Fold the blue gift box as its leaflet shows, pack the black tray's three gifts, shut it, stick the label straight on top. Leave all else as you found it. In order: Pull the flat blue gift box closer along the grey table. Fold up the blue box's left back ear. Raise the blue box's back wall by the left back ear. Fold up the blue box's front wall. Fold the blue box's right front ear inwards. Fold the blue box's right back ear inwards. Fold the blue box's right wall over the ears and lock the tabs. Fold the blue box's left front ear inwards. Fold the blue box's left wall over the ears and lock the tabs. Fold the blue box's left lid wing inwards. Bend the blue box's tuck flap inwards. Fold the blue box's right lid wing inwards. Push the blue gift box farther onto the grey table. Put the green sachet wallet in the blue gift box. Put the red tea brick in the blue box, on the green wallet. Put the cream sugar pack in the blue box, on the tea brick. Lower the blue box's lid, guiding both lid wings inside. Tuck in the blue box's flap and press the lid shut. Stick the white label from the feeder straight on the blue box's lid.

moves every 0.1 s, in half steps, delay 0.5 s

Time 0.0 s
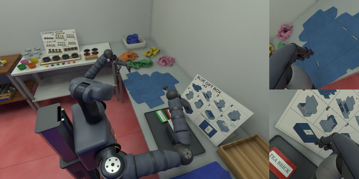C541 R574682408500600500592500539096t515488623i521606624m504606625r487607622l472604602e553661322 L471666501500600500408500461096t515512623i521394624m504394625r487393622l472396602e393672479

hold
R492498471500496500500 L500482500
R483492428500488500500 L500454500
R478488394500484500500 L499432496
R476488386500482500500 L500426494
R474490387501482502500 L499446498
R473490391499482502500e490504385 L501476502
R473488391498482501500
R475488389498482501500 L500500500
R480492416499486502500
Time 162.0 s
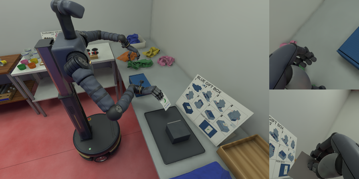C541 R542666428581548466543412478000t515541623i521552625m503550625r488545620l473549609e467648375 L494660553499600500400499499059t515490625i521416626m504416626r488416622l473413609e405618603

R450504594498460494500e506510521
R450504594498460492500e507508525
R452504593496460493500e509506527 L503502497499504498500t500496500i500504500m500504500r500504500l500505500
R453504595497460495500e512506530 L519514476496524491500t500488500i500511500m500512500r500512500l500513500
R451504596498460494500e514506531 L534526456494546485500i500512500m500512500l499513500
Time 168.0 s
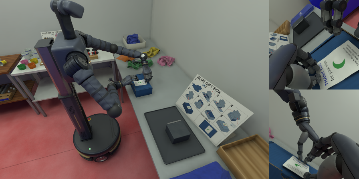C541 R494681489568560541554420527047t515516624i521578625m504578625r488579622l473581609e465656385 L521689502505598480479520596007t514463624i521442626m504441626r488441621l472439609e445639565

hold
Lt497511502
R504502499 L501516504
R506504500 Lt498511502
hold
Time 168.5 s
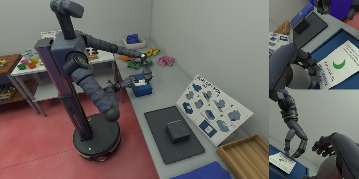C541 R494677478568560541554420527059t515509624i521584625m504584625r488584622l473586609e464649374 L521689502505598480479520596007t515464624i521442626m504441626r488441621l472439609e445639565

hold
hold
R501492458 L498508501
R504482414 L495500497
R503478394e471424406 L484500494
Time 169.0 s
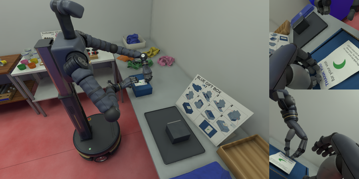C541 R494678478568560541554420527059t515509624i521584625m504584625r488584622l473587609e464649374 L521689502505598480479520596008t515464624i521442626m504441626r488441621l472439609e445639565

R501478394e469416413 L471504493e485502521
R502478396 L475514498t501504502e486504516
R502480404 L486520504t503502501
R503488439 L492512500t505502501
L489504499t507502501
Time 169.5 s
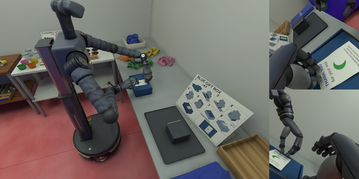C541 R495676469568561541554421527059t515509624i521584625m504584625r488584622l473587609e461644366 L521689502504598480479520596010t514467625i521442626m504441626r488441621l472439609e445639565

R504500499 L480504495t508502501
L471506493t507500501
L474514495t506499500
L484520496t506498500
L493512498
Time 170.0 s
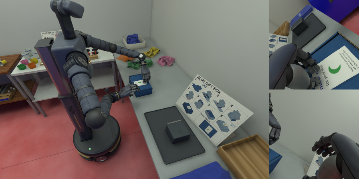C541 R495671444568560541554420527059t515509624i521584625m504584625r488584622l473587609e452623347 L517689501505598480479520596012t509469625i521442626m504441626r488441621l472439609e443639568

L491504496t505499500
L480504493
L469506492t504498499
L475514492t503498499
L489516497t501499499
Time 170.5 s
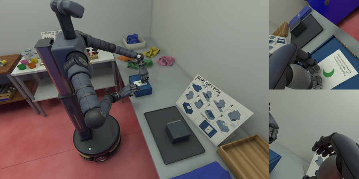C541 R495670444568560541554420527059t515509624i521584625m504584625r488584622l473587609e452623347 L513689499505598480479520596010t514467625i521442626m504441626r488441621l472439609e440640571

L494508500
L491500498t500501501
L480498493t499502501
L471502491
R498500501 L476510496t498502500
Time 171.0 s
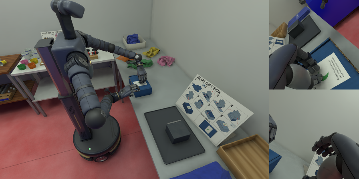C541 R495670444568560541554420527059t515509624i521584625m504584625r488584622l473587609e452623347 L508690498505598480479520596007t518464624i521442626m504441626r488441621l472439609e438641573

L490516501e495502503
L494508500t500503501e499496504
L493498498
L482498494t501505502
L473502493t501504501
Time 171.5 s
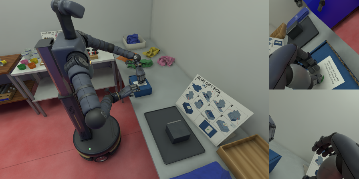C541 R496671444568561541554420527059t515509624i521584625m504584625r488584622l473587609e452623347 L505690496504598480479520596007t517464624i521442626m504441626r488441621l472439609e436641574

L476510494t501503501
L489518497
L496518499
L498518499t503504501
Lt504504501
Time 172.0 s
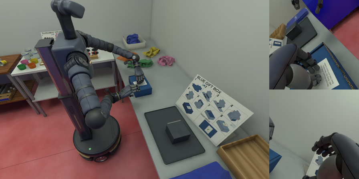C541 R496671444568561541554421527059t515509624i521584625m504584625r488584622l473587609e452623347 L502690496504598480479520596008t515464624i521442626m504441626r488441621l472439609e434640576

hold
L498516499t504505502
L498508499t505505502
L498494499t505510502i500496500m500496500r500496500l500496500
L496468507t506520501i500487499m500488499r500488500l500490500
L493440520t503529499i500480499m500484499r500481500l500482500
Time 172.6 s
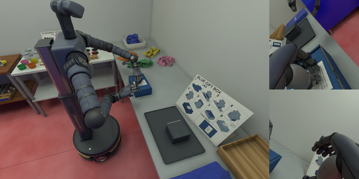C541 R495671444568560541554420527059t515509624i521584625m504584625r488584622l473587609e452623347 L499690495505598480479520596007t513464624i521442626m504441626r488441621l472439609e433641577

L482436540t498521499i500478500m500482500r500484501l500480500
L469450554t496510499m500485500r500487500l500485500
L460466566m500490500r500491500e450472553
L451476575t498499500l500497500e436472556
L449480580t499499500e431474551
L449482580e429474546
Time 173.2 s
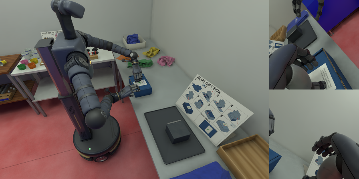C541 R496671444568561541554420527059t515509624i521584625m504584625r488584622l473587609e452623347 L498682498505598480479520596044t519487625i521426625m504428625r488426622l472425609e432638580

L449482580e428472542
L453484572e433472534
L470490545
L490496515
hold
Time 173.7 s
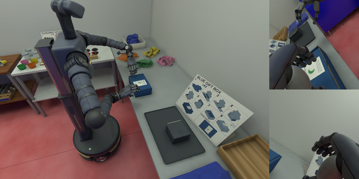C541 R495671444568560541554420527059t515509624i521584625m504584625r488584622l473587609e452623347 L486674517505598480479520596061t515491624i521416626m504416625r488415622l472413609e418631593

hold
hold
hold
hold
hold
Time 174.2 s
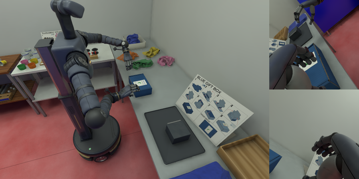C541 R495671444568560541554420527059t515509624i521584625m504584625r488584622l473587609e452623347 L477671529505598480479521596060t515491624i521416626m504416625r488415622l472413609e405626600

hold
hold
hold
hold
hold
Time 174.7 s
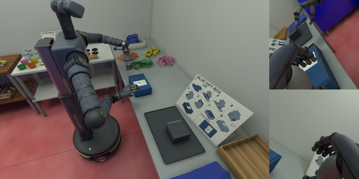C541 R495671444568560541554420527059t515509624i521584625m504584625r488584622l473587609e452623347 L478671529504598480479520596060t515491624i521416626m504416625r488415622l472413609e405626600

hold
hold
hold
hold
hold
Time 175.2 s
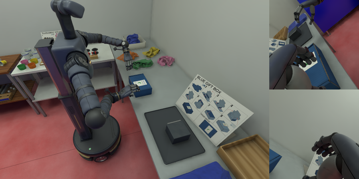C541 R495671444568560541554420527059t515509624i521584625m504584625r488584622l473587609e452623347 L478671529504598480479520596060t515491624i521416626m504416625r488415622l472413609e405626600

done
